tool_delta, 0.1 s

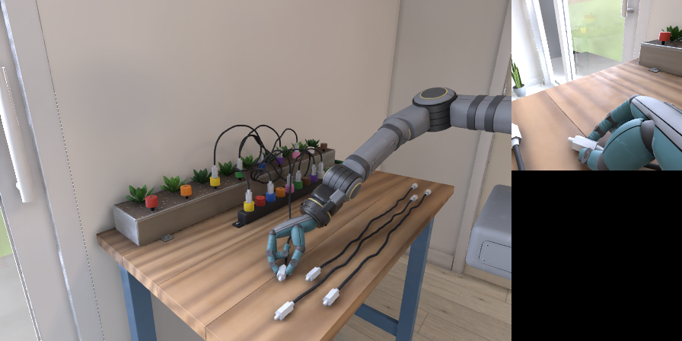R 47 344 484, -13 71 -69, -97 4 22, 1, tips 14 29 103, 14 50 103, 5 36 55. Base. Camera 354, 0 30 95, 100 1 0

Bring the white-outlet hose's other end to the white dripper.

R509501490500500500499t502523490i503479490m500501498 B500500500
